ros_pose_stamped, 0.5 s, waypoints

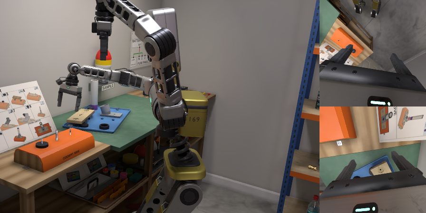R 520 -387 147, 14 11 -98, 87 -49 6, 104. L 308 147 514, 0 0 -100, 0 100 0, 110. Base. Camera 241 1430 696, -11 -95 -28, -99 10 7
right_pose: {position: {x: 0.5204, y: -0.3872, z: 0.1474}, orientation: {x: -0.858, y: -0.506, z: -0.088, w: 0.015}}
right_gripper: {position: 0.1037}
left_pose: {position: {x: 0.3080, y: 0.1474, z: 0.5141}, orientation: {x: 0.000, y: -1.000, z: 0.002, w: 0.000}}
left_gripper: {position: 0.1100}
base: {forward: 0.0000, left: 0.0000, turn_left: 0.000}

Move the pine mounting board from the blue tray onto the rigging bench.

right_pose: {position: {x: 0.4697, y: -0.5707, z: 0.1063}, orientation: {x: -0.785, y: -0.619, z: 0.002, w: 0.002}}
left_pose: {position: {x: 0.3079, y: 0.1474, z: 0.5141}, orientation: {x: 0.000, y: -1.000, z: 0.001, w: 0.000}}
base: {forward: -0.0002, left: 0.0000, turn_left: 0.000}
